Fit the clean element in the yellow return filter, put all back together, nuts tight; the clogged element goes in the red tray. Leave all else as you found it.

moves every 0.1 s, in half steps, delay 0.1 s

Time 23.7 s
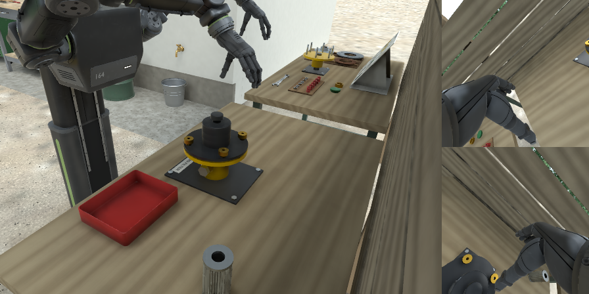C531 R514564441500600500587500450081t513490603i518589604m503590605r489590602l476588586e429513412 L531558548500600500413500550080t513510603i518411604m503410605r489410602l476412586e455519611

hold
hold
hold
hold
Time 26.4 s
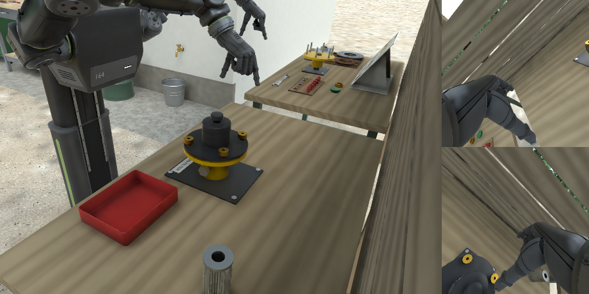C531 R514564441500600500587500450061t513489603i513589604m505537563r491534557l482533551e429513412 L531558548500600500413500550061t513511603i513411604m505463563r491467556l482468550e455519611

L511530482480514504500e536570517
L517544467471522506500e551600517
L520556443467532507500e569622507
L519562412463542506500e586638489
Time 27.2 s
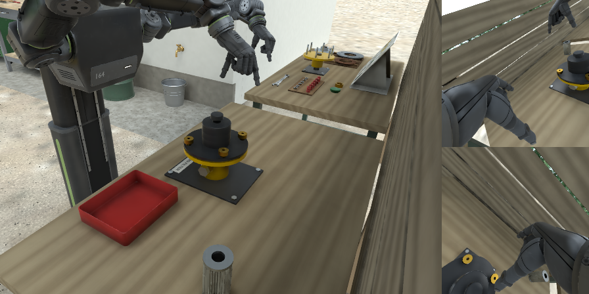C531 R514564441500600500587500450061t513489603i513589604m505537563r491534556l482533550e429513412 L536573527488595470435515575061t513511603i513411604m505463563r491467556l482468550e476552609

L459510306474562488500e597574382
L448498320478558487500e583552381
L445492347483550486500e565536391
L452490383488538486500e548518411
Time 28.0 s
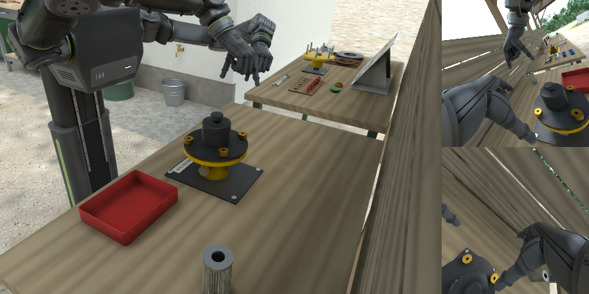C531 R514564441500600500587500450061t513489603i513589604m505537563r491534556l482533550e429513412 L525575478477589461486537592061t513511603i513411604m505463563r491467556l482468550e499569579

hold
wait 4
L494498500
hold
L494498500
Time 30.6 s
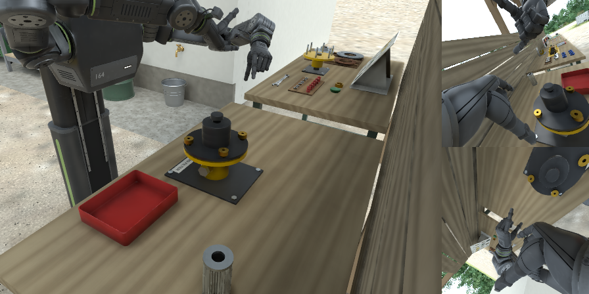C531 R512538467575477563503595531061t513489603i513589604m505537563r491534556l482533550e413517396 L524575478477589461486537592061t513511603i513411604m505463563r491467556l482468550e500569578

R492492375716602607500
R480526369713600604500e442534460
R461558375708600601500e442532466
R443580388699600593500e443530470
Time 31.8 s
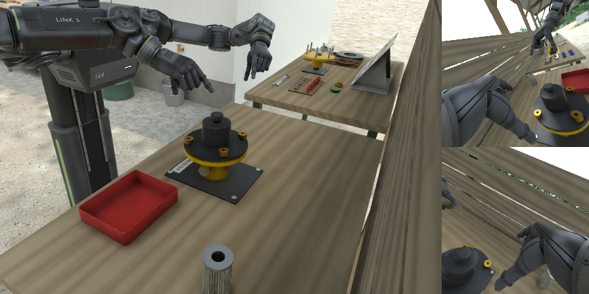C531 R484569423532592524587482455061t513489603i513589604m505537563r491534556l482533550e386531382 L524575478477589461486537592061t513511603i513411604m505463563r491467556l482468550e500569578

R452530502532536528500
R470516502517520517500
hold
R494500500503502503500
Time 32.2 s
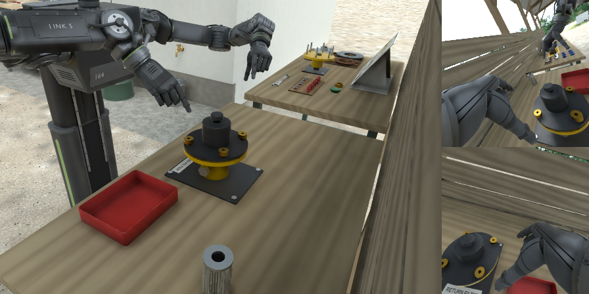C531 R474575424523589539574510433061t513489603i513589604m505537563r491534556l482533550e383533381 L524575478477589461486537592061t513511603i513411604m505463563r491467556l482468550e500569578

hold
hold
hold
hold
hold
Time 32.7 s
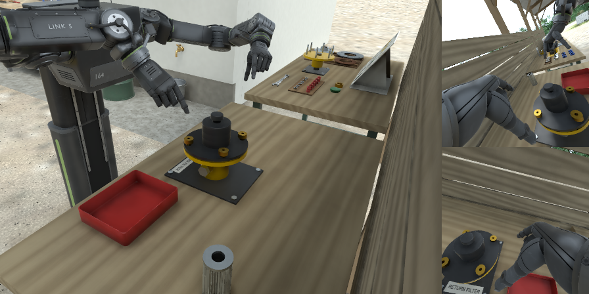C531 R474575424522589540573512433061t513489603i513589604m505537563r491534556l482533550e383533381 L524575477477589461486537592061t513511603i513411604m505463563r491467556l482468550e500569578

R497498503
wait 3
R498506504497506503500t500504501i500496501 L497506497502508496500t500496501i500504501
R498516507492514507500t500510501i500491501e528480508 L498516491506516492500t500490501i500510501
R500532513488526513500t500511501i500488501 L497534484513530484500t500489501i500511501
R502546517481536521500t500513500i500487500e583456526 L499548477520540477500t500487500i500512500
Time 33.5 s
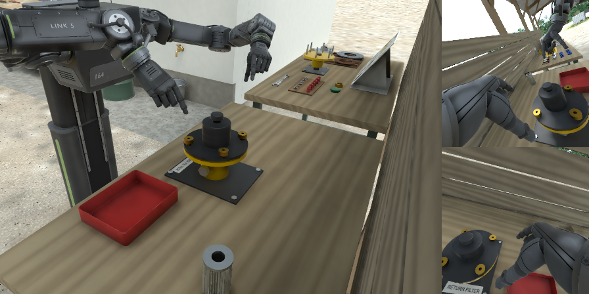C531 R474576424522590538571512430054t513494604i513584605m505537563r491534556l482533550e384532381 L524576477478590463490536593054t513506604i513416605m505463563r491467556l482468550e500569577

R504558523477544525500t500512500i500487500e610438545 L498560473523550472500t500488500i500513500
R504564526474548528500t500512500i500487500e628424569 L498564470525556471500t500488500i500513500e526486422
R504566526471550528500t500506500i500494500e638424590 L495568470525558468500t500494500i500506500e525466425
R504566526472552529500t501522496i502480496m500500498r500500498l500500499e640434607 L495566470525560468500t501478496i502520496m500500498r500500498l500499498e523452425
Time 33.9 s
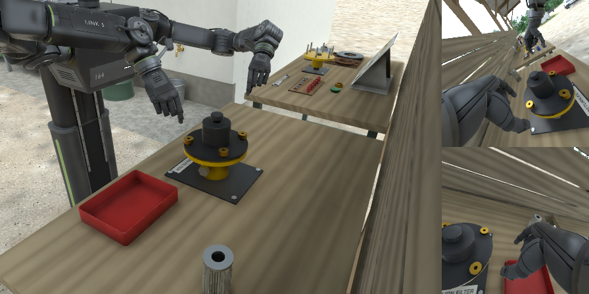C531 R474586427516596522551511414031t513509605i513567605m505537563r491534556l482533550e401522388 L524586473483596480520524595030t513491605i513432605m505463563r491467556l482468550e504570565

R508562530475554527500t500502500i500498500m500500499r500500499l500500501e636450621 L490560461522560470500t500498500i500502500m500500499r500499499l501500500e521454414
R515552539480554523500i499500500l500500501e628468630 L487550448519562476500i499500500e515458398
R523538551485554516500t499494501i498508501m500500501r500500501l500500501e612482630 L482536431511562482500t499506501i498493501m500500501l500500501e508460380
R530526559491552511500e593492623 L478522419506560489500e498464369
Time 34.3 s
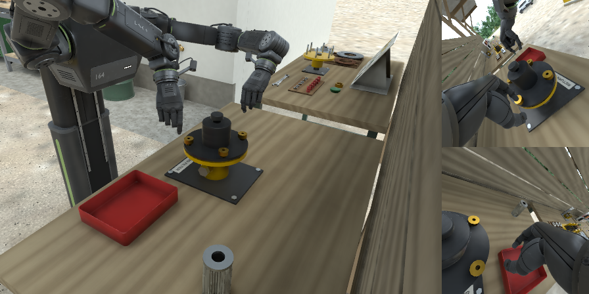C531 R476597432504600504520503402018t513517604i513560605m505537562r491534555l482533550e424513407 L524597467496600497556505583018t513483604i513440605m505463562r492466555l482467550e508562551

R527514556495544504500e568498600 L476512426503550495500e490462382
R522506544498532501500e543502571 L479504442500536497500e488462407
R511502528500518500500e523502539 L487500466499520498500e490472443
Re509502516 L493498485499510498500
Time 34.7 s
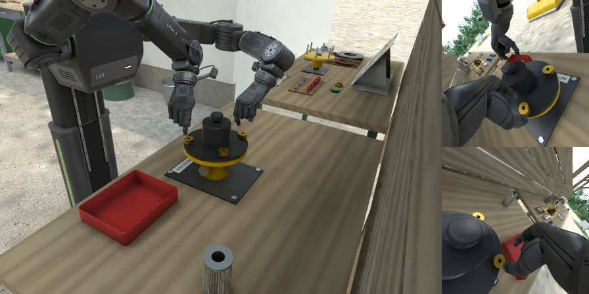C531 R481600440500600499492499400022t512516604i512563605m505537562r492534556l482533550e437511426 L521601455499600501579500562021t512484604i512437605m505463562r492466555l482467550e507556532

R498500504502502499500
hold
hold
R497510500e505502509 L497510500e499500496
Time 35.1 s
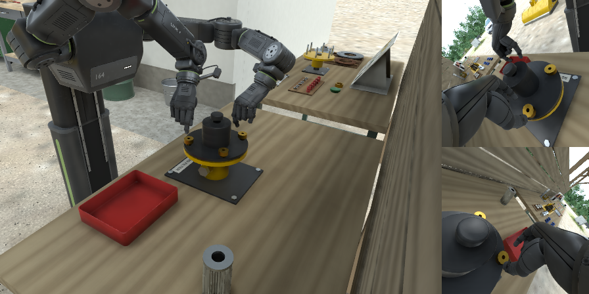C531 R481601442500600500489500401022t512516604i512563605m505537562r492534556l482533550e438511428 L520601453500600500581500558021t512484604i512437605m505463562r492466555l482467550e506554529

R497524500e512508511 L496524501e499500496
R497538500e518524503 L496538501e498508494
R496546498t500503500i500498500e522536495 L496546501t500497500i500502500
R496542498t500505500i500496500e519538489 L496542501t500495500i500504500
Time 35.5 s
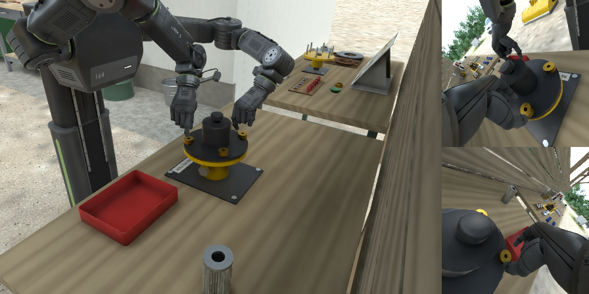C531 R481604442500600500489500401022t512516604i512563605m505537562r492534556l482533550e439512429 L520604453500600500581500558021t512484604i512437605m505463562r492466555l482467550e506554529

R497532500e514532488 L496532498
R497516500t500504500i500497500e508522491 L496518501t500496500i500504500
R496506501500492500500t500503500i500496500 L496506501500492500500t500496500i500503500
R497500500500454500500t500503500 L497500503500454500500t500501500i500503500
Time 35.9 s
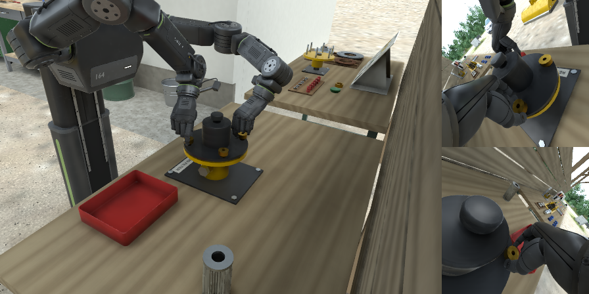C531 R481610442500600500489500401015t513520604i512560605m505536562r492534556l482533550e442518427 L520610452500600500581500558015t513480604i512441605m505464562r492466555l482467550e506557528

R497500500500410500500t500498500i500497500 L497498500500408497500t501500500i500500501e515476579
R497500500500376500500t500499500i500500501e458492433 L497498500500376497500t501490498i501508498m500500499r500500499l501500499
R494498502500366500500t500511498i501491498m500500499r500500499l501500499e445512399 L496498501499364498500t502480494i503519494m500500497r500500497l501500498
R494498500502374499500t501522494i503482494m500500497r500500497l501500498e439526392 L494496500496374501500t503475491i504526490
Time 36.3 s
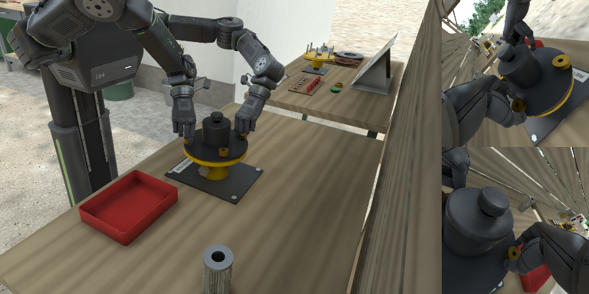C531 R482611442500600500530500405016t513519605i512558605m505536562r492534556l482533550e438515423 L521611453501600502550498587013t513479604i512442605m505464562r492466555l482467550e508553539

R494498500502386499500t502527490i504476490e433534394 L493496498496388501500m500500497l501500498
R496498498502394499500m500500497l501500498e427548394 L492496499496398501500t505475491i504525490m500500497r500500498l501500498e487422490
R497498500502394499500t501526490i504476490m500500497r500500498l501500498e419568390 L491496502498396501500r500500498e493464485
R496498498500392497500r500500498e413574398 L492496499497392500500t507475490m500500497r500500498l500500498
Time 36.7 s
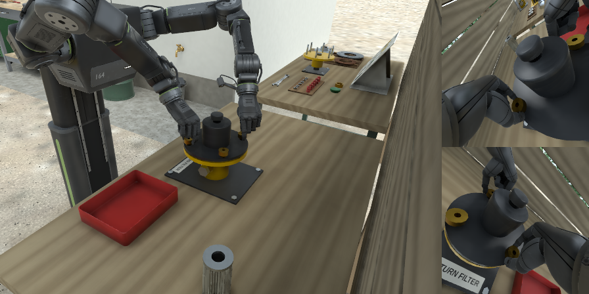C531 R481611442499600500585501447010t514523604i512556605m505537559r492533553l483533548e427520405 L521611453500600502482498598010t509477604i514444605m505463558r492466552l483467547e507538543

R496498498500382497500m500500497r500500498l500500498e414568416 L493496498496382498500t510476491r500500498l500500498
R494500500502372499500t504526490r500500498l500500498e430544444 L496496498497372497500
R497500500502378499500 L496496498497378497500t513477491i499525489m500500498r500500498l500500498
R499498498503396497500t508525490i499476490m500500498r500500498l500500498e490472506 L496496498499394496500e483496419
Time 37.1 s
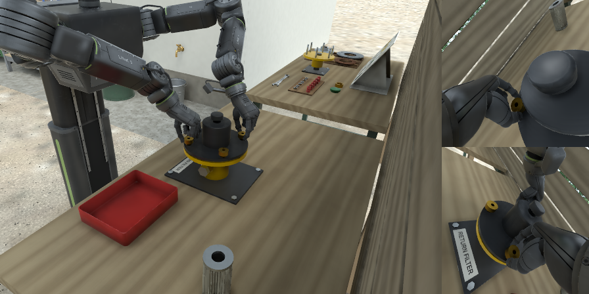C531 R481611442498600499599502513009t510524604i518556605m505537556r492533551l482533546e413531390 L520611453498600501425498566008t506475603i519444605m505463555r492466550l482467545e506536538

R502498499503416495500e496502498 L497496500500412497500t514476490m500499498r500499498l500499499
R503498500502428496500t508522492i500476490e492556478 L497496500500424497500t509478492i503520493e474482424
R502498499502466496500t501511497i503489497 L496496498502462499500t501490498i501509498r500499500
R499498498502514499500t494501499i503500500m500500501r500500501l500500501e497506497 L496496495502514499500t494500500i500501500m500501501r500501501l500501500e495480497
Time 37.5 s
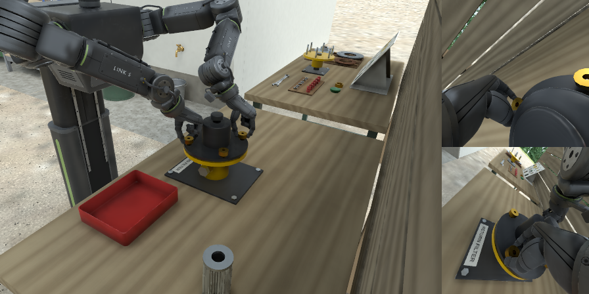C531 R481611442500600499577501563010t515523604i513556605m505537554r492533549l482533544e411531389 L520611453499600500401499515011t516476604i512443605m505463553r492466548l482466544e503535526

R494500502501556502500t493500499i501501500e497496500 L497496500502556499500t495502500i500500499m500501501r500501501
R497500505501584502500t494499499i501501500 L498496501499586498500i500500499
R498500504500606500500t498498500i501501500 L500498503500606500500t499502500i500499500
R503496500499620496500i501501500 L498498501500618500500t499504500i500498500
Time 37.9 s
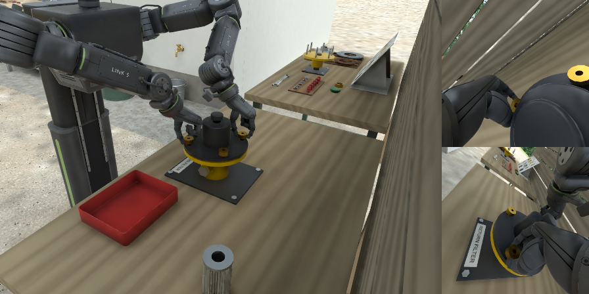C531 R480611442498600500588502547013t510523603i516560605m505537555r492533550l482533545e410533387 L520611452500600500406500535014t511479604i512440605m505463554r492466549l482467544e503533529

R504494499500622494500t500498500i501501500e548536516 L498498504500620500500e513516568
R504494502500618494500i501499500e566514530 L500498503498616501500t500504500i500499500m500500503r500500502l500500501
R501496504499610496500t501497500i500499500m500500502r500500501l500500501e581480554 L501496502497610500500t501502500m500500505l500499503e512536542
R500498503499606498500t502497501i498500500m500500504r500500503l501499502e588450575 L503494500496604498500t502501500m500500505r500499504l500500503e517578538
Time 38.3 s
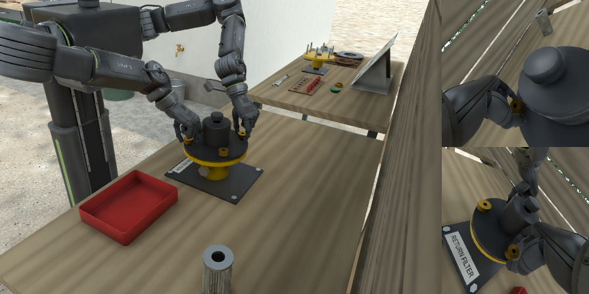C531 R481611442499600501599501488015t509521604i517561605m505537555r492533550l482533545e416539389 L519611453499600502443498582018t510482604i512439605m505463554r492466549l482467544e506534540

R498498501497604500500t502497501i496500500m500500505e588430593 L503496500494602500500t502500500i501500500m500500505r500500503e518620530
R498498501498614501500t502498501m500500505l500500501e588418614 L503498503497612503500m500500502r500500503l500500501
R497498500498626501500t501502500i497499500m500500504r500501504l500501503e585414638 L501498504497628503500t501498500i501502500m500500503r500500503l501500503
R499496498497636503500t501506500i498495500e574420647 L497498503497638503500t501495500i500504500
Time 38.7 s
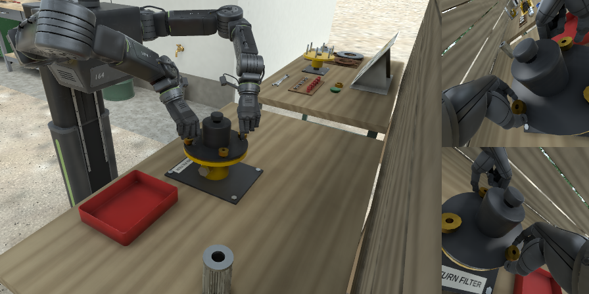C531 R481611442500600501573501432018t511518604i515561606m505536559r492533552l482532547e430530403 L520611452501600502501498600019t512483604i513439605m505464560r492466553l482467547e508549545

R499496498497632500500i499495500e558438640 L492498499496632501500
R497494500497560500500t501502500i500498500l500500501e525448597 L492498497496560501500t500496500i500499500l500500501
R497496500499470498500t502510497i502490497m500500499r500500499l500500499 L493498498497470500500t500499500i500501500
R497496500500400500500t502519494i503481493m500500497r500500497l500500498e465476462 L496498501502400499500t500492498i501509498m500500499r500500499e509468574
